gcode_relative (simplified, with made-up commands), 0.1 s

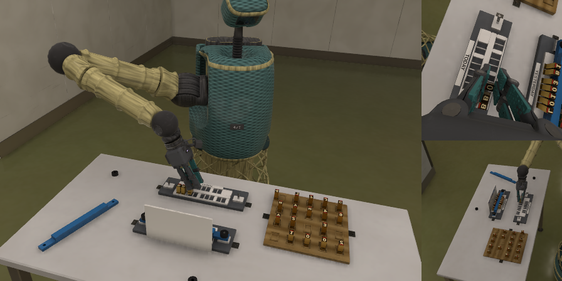R 573 -184 951, 13 41 -90, 95 -30 1, 18. Base. Camera 1622 -180 1703, -87 4 -49, 3 100 2

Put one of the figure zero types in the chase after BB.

G91 G1 X0.1 Y-0.2 Z-2.3 A0.0 B0.0 C-0.2 S0.0
